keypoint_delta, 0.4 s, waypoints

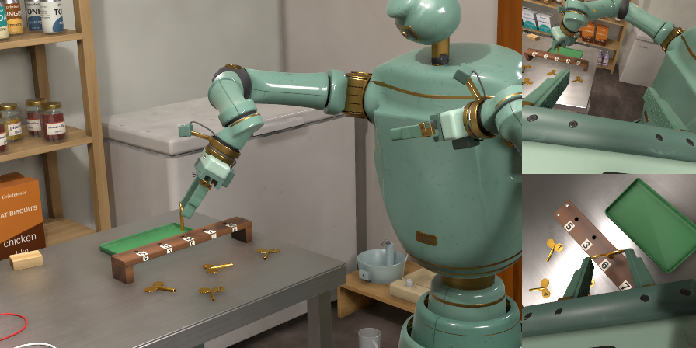R -172 531 1670, -56 82 -11, -16 3 99, 48. L 270 353 1525, -64 25 73, 76 1 66, 110. Camera 637, -1 27 96, 100 4 0

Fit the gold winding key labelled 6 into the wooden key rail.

R499505501497501513502500487 L500500500
